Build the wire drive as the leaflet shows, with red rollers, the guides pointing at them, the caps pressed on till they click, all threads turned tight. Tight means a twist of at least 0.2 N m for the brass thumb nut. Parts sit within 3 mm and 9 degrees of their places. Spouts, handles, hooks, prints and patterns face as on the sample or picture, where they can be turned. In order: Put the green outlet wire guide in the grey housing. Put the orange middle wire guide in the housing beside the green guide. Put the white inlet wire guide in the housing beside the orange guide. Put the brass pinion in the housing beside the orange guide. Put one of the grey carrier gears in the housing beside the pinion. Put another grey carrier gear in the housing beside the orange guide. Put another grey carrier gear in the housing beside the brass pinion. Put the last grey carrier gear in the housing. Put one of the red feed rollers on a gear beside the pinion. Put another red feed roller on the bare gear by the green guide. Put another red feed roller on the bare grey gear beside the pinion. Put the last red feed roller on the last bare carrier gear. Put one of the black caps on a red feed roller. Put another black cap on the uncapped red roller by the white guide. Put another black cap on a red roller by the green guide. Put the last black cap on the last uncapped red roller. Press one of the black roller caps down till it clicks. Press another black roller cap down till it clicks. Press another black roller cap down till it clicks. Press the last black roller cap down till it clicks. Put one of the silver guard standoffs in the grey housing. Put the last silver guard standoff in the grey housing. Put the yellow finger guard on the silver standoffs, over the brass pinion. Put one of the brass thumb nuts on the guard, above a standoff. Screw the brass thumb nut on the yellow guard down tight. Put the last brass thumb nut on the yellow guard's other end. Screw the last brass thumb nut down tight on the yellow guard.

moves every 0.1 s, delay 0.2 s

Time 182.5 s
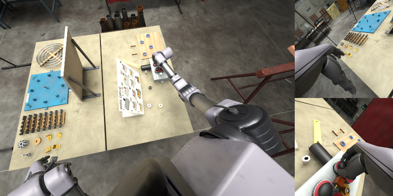C572 R520688393500600500458500591025t515527625i522568626m505568626r488543556l472540551e561636296 L390639209500600500598500482096t515512623i526395624m505394625r484394622l460398603e444642148

hold
Rm500500499r500498504l500499504
R500498500t500499500r500497506
R500490500500499500500m500499500r500497507l500499505
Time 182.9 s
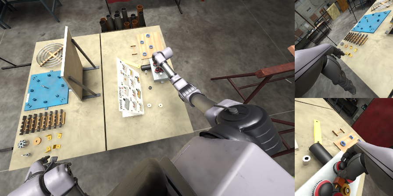C572 R520688393500600500458500591032t515524625i523570626m505572626r488543556l472540551e561636296 L390639209500600500598500482096t515512623i526395624m505394625r484394622l460398603e444642148

R500482496r500499505l500499504
R497481481500497500500r500500504l500499504
R493487463500496500500l500499503
R490497450500495500500
